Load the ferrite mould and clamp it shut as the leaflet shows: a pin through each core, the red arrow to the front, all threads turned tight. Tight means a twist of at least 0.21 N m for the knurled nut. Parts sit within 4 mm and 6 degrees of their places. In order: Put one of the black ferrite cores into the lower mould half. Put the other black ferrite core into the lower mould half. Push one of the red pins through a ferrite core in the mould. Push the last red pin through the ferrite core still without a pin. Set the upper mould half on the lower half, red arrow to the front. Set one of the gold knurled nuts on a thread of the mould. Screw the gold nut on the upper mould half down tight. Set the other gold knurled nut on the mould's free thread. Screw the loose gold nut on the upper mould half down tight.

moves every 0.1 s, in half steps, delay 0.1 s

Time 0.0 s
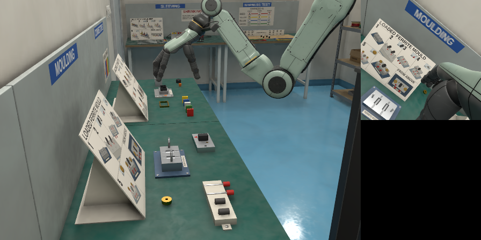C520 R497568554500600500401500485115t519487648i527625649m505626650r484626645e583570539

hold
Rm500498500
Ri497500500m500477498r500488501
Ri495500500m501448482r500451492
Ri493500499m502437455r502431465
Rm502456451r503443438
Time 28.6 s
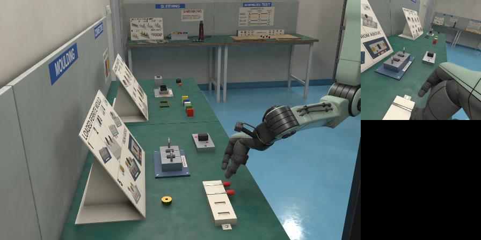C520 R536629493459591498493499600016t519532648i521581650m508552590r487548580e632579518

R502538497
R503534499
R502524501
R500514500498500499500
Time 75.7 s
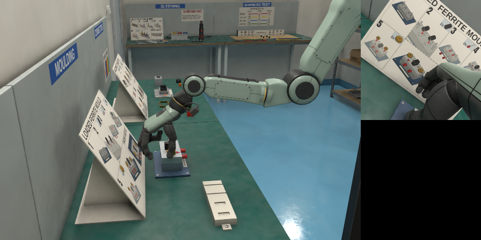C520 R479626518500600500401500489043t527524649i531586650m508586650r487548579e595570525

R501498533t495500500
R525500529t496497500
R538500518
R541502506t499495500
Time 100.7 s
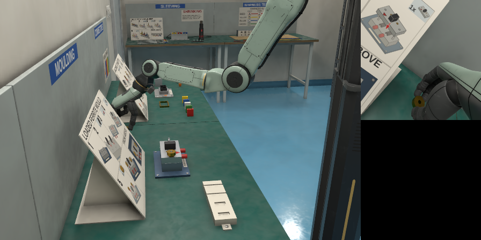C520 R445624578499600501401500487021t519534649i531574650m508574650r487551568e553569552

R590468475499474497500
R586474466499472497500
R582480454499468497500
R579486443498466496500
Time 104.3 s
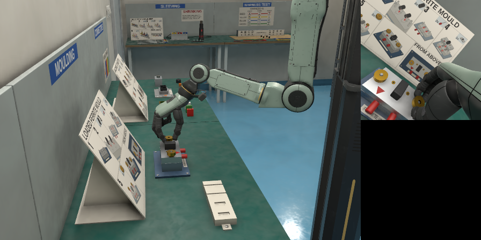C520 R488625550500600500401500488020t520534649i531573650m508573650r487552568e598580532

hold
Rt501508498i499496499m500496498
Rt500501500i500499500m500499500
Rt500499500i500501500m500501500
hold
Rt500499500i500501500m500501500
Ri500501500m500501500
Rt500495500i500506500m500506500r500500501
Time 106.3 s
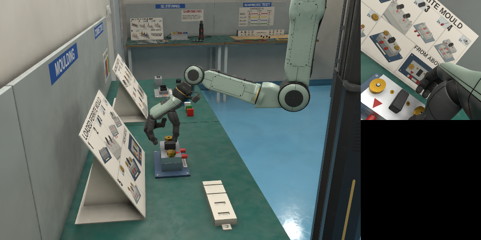C520 R482625546501600500401501489052t520515650i531586650m508586650r487548580e594580533

R449500507t499518498
R458500524t495514498
R480500533t497501500
R505498531t499495501
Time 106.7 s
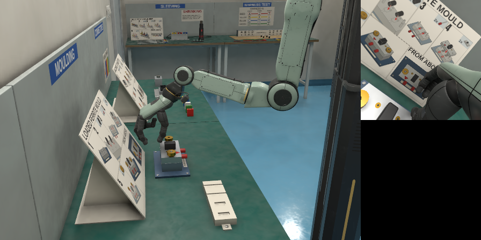C520 R473625548500600500401500489033t520534648i531586650m508586650r487548580e586580535

R527498528t500493501
R537500520
R540502508
R537502492t501493501
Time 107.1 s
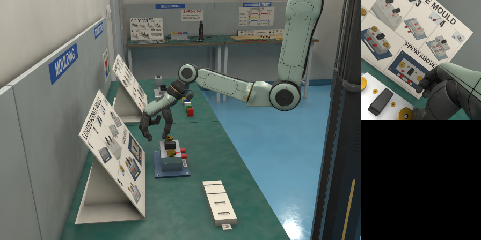C520 R478625554499600500401499488034t518533648i531586650m508586650r487548580e588580535

R531502476t503491502
R517502464t507491502
R503502457t510495501
R485502463t512502500
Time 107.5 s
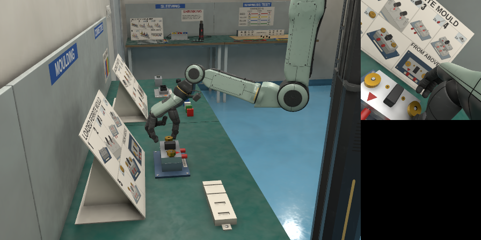C520 R484625550500600500401500488049t513518649i531586650m508586650r487548580e594580533

R469502474t510509500
R459500491t505512499
R454500507t501513499
R460498520t497511499
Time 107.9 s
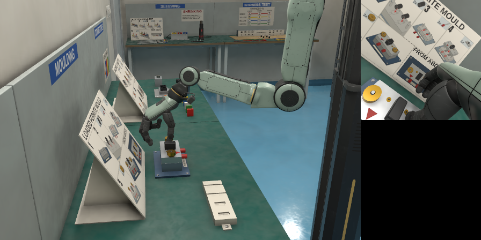C520 R477625545500600500401500489045t528522649i531586650m508586650r487548580e591580534

R478500529t495507499
R503500530t495500500
R525498529t496497500
R537498520
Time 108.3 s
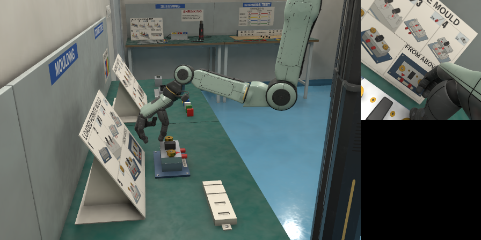C520 R475625552500600500401500488037t521530648i531586650m508586650r487548580e585579536

R541502509t498495501
R537504492t500492502
R529504475t502490502
R517502464t506491501
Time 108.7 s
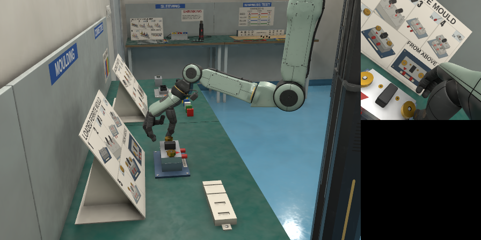C520 R482625553499600500401499488037t512530648i531586650m508586650r487548580e591580534

R504502458t511495501
R485502463t513502501
R469502474t511508500
R457500490t506512499
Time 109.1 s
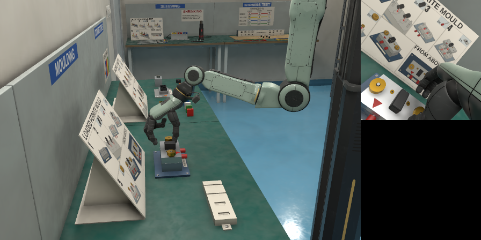C520 R482625546500600500401500488052t522515650i531586650m508586650r487548580e594580533

R452500506t501513499
R460498520t497511499
R480500530t495504500
R503500530t495499500
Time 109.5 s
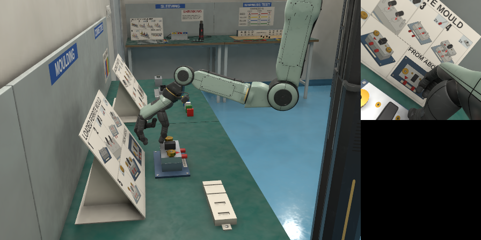C520 R473625548500600500401500488038t525529649i531586650m508586650r487548580e586580535

R525498529
R537498520t498498500
R541502506t499496500
R538504491t500492501
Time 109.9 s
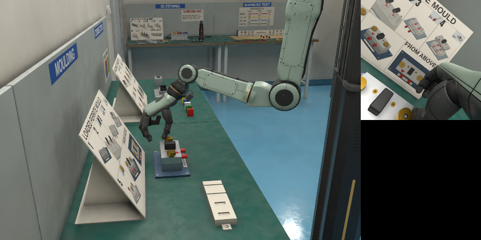C520 R478625554499600500401499488034t518533648i531586650m508586650r487548580e588580535

R531504476t503491502
R517502464t507491502
R502502459t510496501
R485502463t512503501
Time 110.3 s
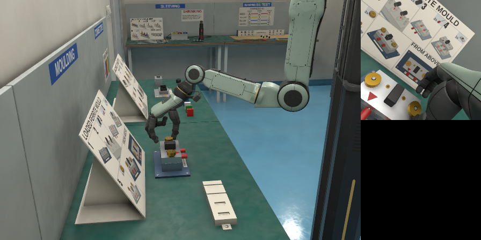C520 R484625550500600500401500488049t513518649i531586650m508586650r487548580e594580533

R469502474t510509500
R457500490t505512499
R452500506t501513499
R460498520t497510499
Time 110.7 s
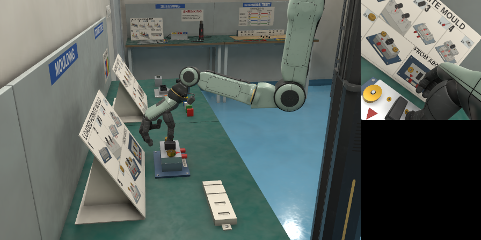C520 R477626545500600500401500489044t527523649i531586650m508586650r487548580e591580534

R480498530t495504499
R503500530t495499500
R525500529
R537500520t498498500
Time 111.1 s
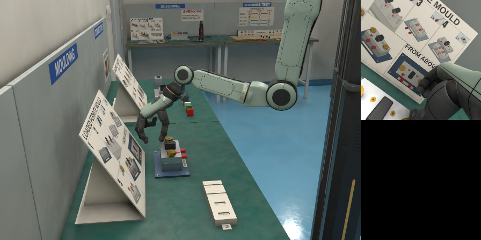C520 R475626552500600500401500488038t521529648i531586650m508586650r487548580e585579536

R541502509t499495501
R537502492t500492501
R529502475t502490501
R517502464t506491501
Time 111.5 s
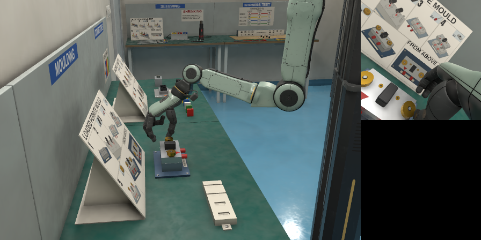C520 R482625553500600500401500488037t513530648i531586650m508586650r487548580e591580534

R503502457t510495501
R485502463t512502501
R469500474t510508500
R459500491t505512500
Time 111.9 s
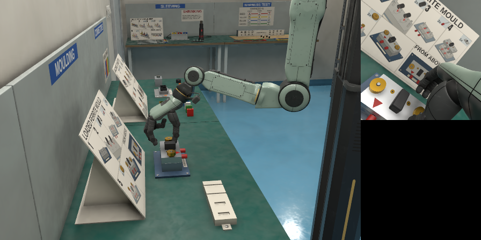C520 R482626546500600500401500488052t522515649i531586650m508586650r487548580e594580533

R452500506t501513499
R460498520t497512499
R477500530t495507499
R502500532t495500500
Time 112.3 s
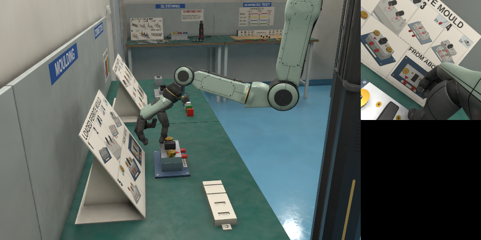C520 R473626548500600500401500488038t524529649i531586650m508586650r487548580e586580535

R525498529t496497500
R538500518
R541502506
R533504499t501493501
